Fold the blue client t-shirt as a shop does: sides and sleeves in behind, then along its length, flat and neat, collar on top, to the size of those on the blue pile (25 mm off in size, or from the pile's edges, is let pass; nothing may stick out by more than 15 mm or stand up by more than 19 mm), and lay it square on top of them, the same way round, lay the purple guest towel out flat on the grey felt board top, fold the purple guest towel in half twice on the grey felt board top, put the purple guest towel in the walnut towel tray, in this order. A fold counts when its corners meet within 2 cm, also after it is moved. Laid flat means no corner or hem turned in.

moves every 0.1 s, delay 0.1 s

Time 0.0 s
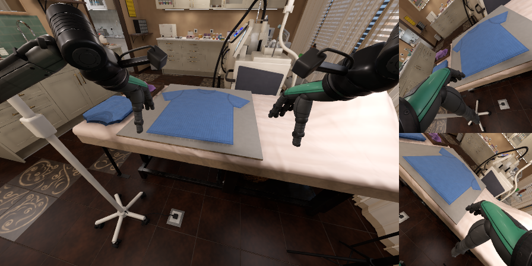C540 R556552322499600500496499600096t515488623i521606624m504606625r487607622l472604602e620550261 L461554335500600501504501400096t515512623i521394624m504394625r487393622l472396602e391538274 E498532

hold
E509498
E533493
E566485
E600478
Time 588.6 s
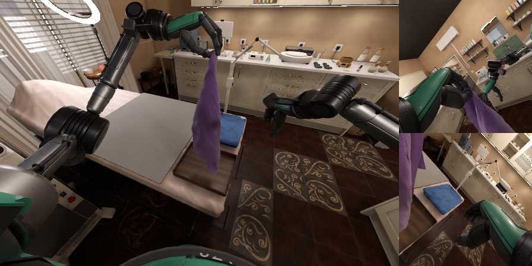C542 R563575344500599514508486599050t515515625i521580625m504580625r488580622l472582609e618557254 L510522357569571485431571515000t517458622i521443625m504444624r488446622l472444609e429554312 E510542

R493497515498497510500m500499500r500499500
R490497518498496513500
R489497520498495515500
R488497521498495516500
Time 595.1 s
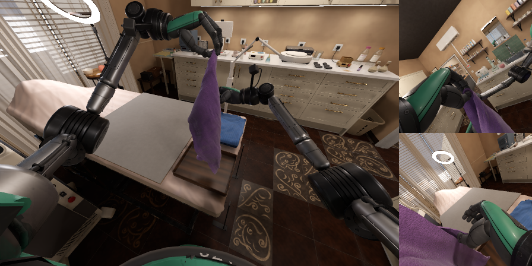C542 R509570377410538478476500597037t515521624i521572626m504573625r488573622l472575609e577571283 L510522357569571485431571515000t517458622i521443625m504444624r488446622l472444609e429553312 E510542

hold
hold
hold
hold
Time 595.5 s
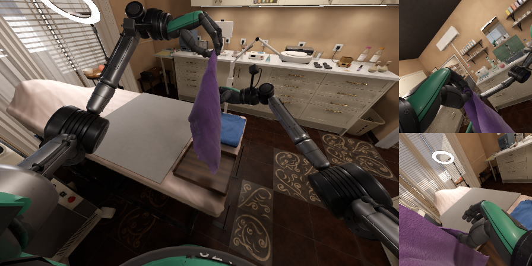C542 R509570377410538478476500597037t515521624i521572626m504573625r488573622l472575609e577571283 L510522357569571485431571515000t517458622i521443625m504444624r488446622l472444609e429553312 E510542

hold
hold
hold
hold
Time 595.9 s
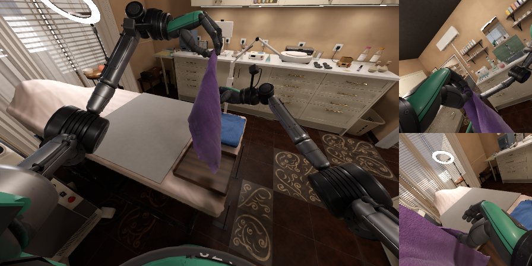C542 R509570377410538478476500597037t515521624i521572626m504573625r488573622l472575609e577571283 L510522357569571485431571515000t517458622i521443625m504444624r488446622l472444609e429553312 E510542

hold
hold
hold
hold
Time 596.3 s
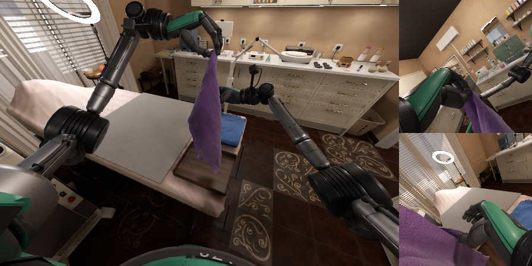C542 R509570377410538478476500597037t515521624i521572626m504573625r488573622l472575609e577571283 L510522357569571485431571515000t517458622i521443625m504444624r488446622l472444609e429553312 E510542

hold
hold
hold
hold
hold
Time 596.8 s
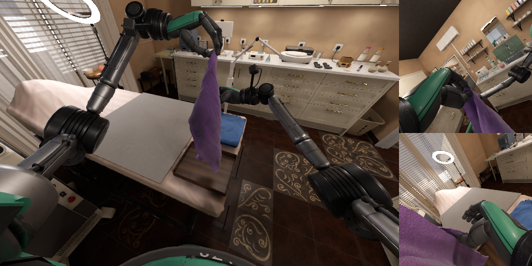C542 R509570377410538478476500597037t515521624i521572626m504573625r488573622l472575609e577571283 L510522357569571485431571515000t517458622i521443625m504444624r488446622l472444609e429553312 E510542

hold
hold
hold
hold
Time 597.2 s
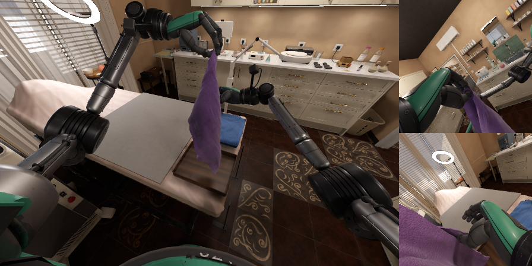C542 R509570377410538478476500597037t515521624i521572626m504573625r488573622l472575609e577571283 L510522357569571485431571515000t517458622i521443625m504444624r488446622l472444609e429553312 E510542

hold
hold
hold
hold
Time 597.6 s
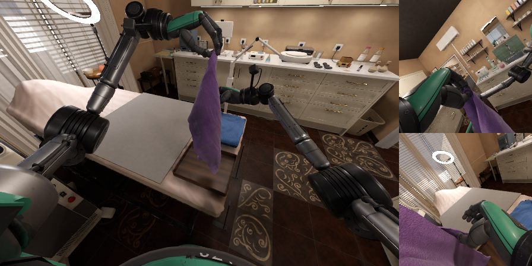C542 R509570377410538478476500597037t515521624i521572626m504573625r488573622l472575609e577571283 L510522357569571485431571515000t517458622i521443625m504444624r488446622l472444609e429553312 E510542

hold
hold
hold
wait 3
R496502501
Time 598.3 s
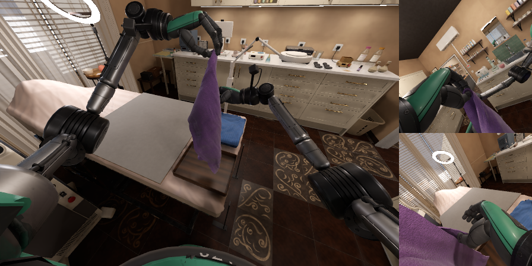C542 R509570377410538478476500597037t515521624i521572626m504573625r488573622l472575609e577571283 L510522357569571485431571515000t517458622i521443625m504444624r488446622l472444609e429553312 E510542

R492505502
R489507503
R490507503
R493504502
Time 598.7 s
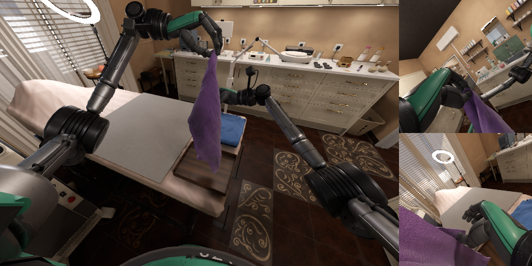C542 R506572378410538478476500597037t515521624i521572626m504573625r488573622l472575609e575571284 L510522357569571485431571515000t517458622i521443625m504444624r488446622l472444609e429553312 E510542

hold
hold
hold
hold
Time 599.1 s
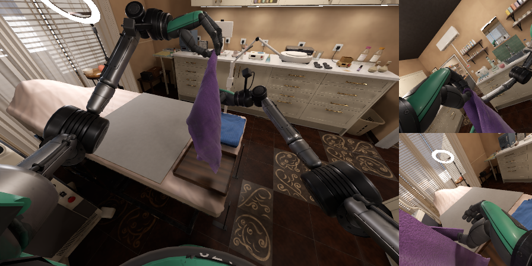C542 R505573378410538478476500597037t515521624i521572626m504573625r488573622l472575609e574571284 L510522357569571485431571515000t517458622i521443625m504444624r488446622l472444609e429553312 E510542

hold
hold
hold
hold
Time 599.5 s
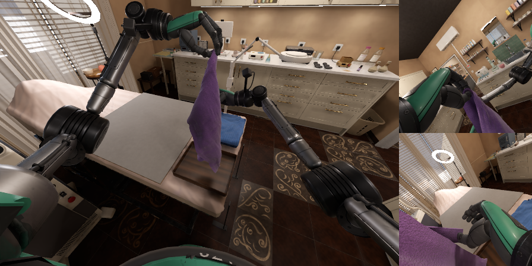C542 R505573378410538478476500597037t515521624i521572626m504573625r488573622l472575609e574571284 L510522357569571485431571515000t517458622i521443625m504444624r488446622l472444609e429553312 E510542

hold
hold
hold
hold
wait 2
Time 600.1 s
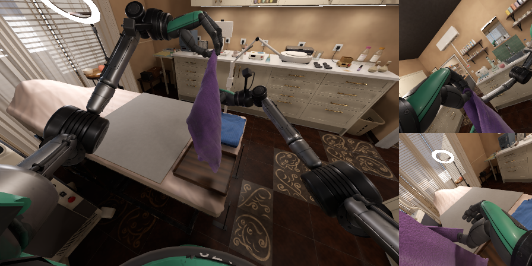C542 R505573378410538478476500597037t515521624i521572626m504573625r488573622l472575609e574571284 L510522357569571485431571515000t517458622i521443625m504444624r488446622l472444609e429553312 E510542

hold
hold
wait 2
R498495497
R496491495
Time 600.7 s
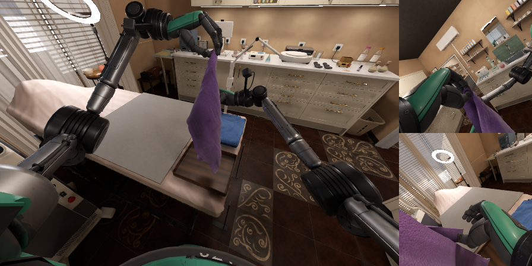C542 R505573378410538478476500597037t515521624i521572626m504573625r488573622l472575609e574571284 L510522357569571485431571515000t517458622i521443625m504444624r488446622l472444609e429553312 E510542

R497493496
hold
hold
hold
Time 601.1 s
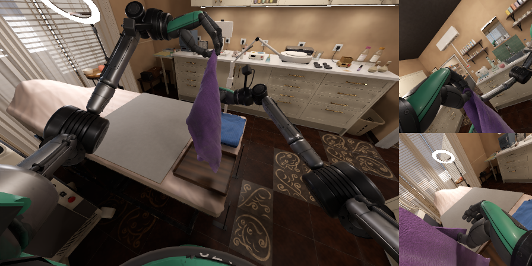C542 R504571377410538478476500597037t515521624i521572626m504573625r488573622l472575609e575572284 L510522357569571485431571515000t517458622i521443625m504444624r488446622l472444609e429553312 E510542

hold
hold
R500499498i500498499m500499500r500498500l501498500
Rt500501500i500497499m499500500r500495500l501495500
R500500498t500506500i500495499m500499500r500494500l500494500
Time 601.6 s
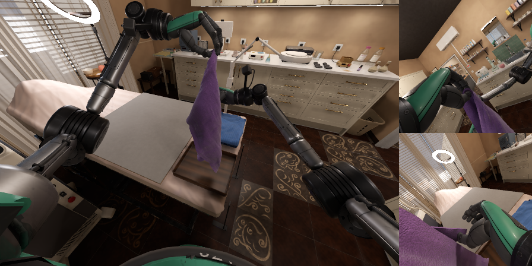C542 R504570377410538478476500597036t515521624i521572626m504573625r488573622l472575609e575572284 L510522357569571485431571515000t517458622i521443625m504444624r488446622l472444609e429553312 E510542

R500500498t500504500i500496500m500495500
R500500497t500503500
R500500497t500503500i500497500m500495500r500498500l500498500
Rm500496500r500498500
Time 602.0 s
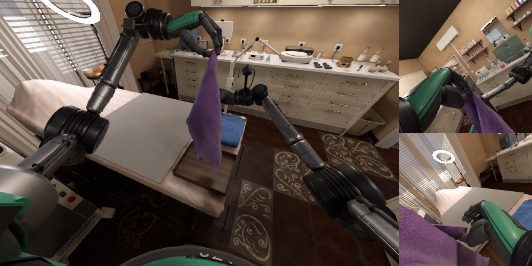C542 R504571376410538478476500597027t515525624i521567625m504568625r488567622l472569609e575572283 L510522357569571485431571515000t517458622i521443625m504444624r488446622l472444609e429553312 E510542

R500500498t500503500i500496500m500495500r500496500l500496500
R500500497t500503500
Rt500503500i500496500m500496500r500496500l500496500
R500500498t499503500
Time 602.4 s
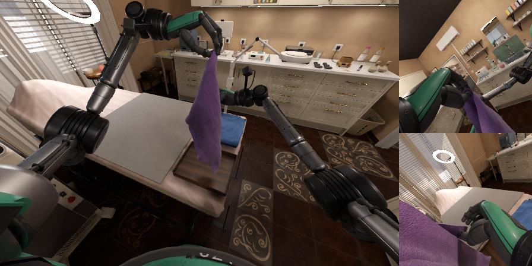C542 R504571375410538478476500597019t516529624i521563625m504563625r488563622l472565609e576573283 L510522357569571485431571515000t517458622i521443625m504444624r488446622l472444609e429553312 E510542

R500499498t499503500i500496500m500496500r500497500l501497500
R500500497t500503500
R500500497t500503500i500496500m500496500r500496500l500496500
Rt500503500
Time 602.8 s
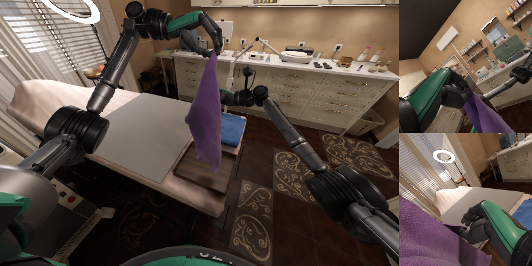C542 R504571374410538478476500597011t515532624i521559625m504559625r488560622l473562609e576574282 L510522357569571485431571515000t517458622i521443625m504444624r488446622l472444609e429553312 E510542

R500500498t500503500i500496500m500496500r500495500l500496500
R500500497t500503500i500496500m500495500r500494500l500495500
Rt500503500i500496500m500495500r500494500l500495500
Rt500504500i500495500m500495500r500494500l500495500
